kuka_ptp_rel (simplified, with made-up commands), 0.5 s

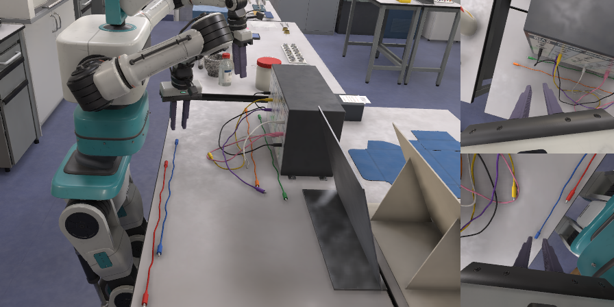R joints 115 -7 -109 114 -74 48 4, 226 126 942, -8 22 -97, -95 -32 0, 27. L joints 127 62 -112 110 102 -92 70, 441 319 1072, 13 6 -99, 42 -91 0, 30. Torso joints 383. Base. Camera 323 -1235 1593, 6 87 -48, 100 -3 5

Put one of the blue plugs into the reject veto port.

R: PTP_REL {A1 -3.00, A2 -4.67, A3 -4.78, A4 -1.93, A5 -5.31, A6 -4.05, A7 4.39}
L: PTP_REL {A1 0.03, A2 -0.03, A3 0.02, A4 0.04, A5 0.02, A6 -0.02, A7 0.06}
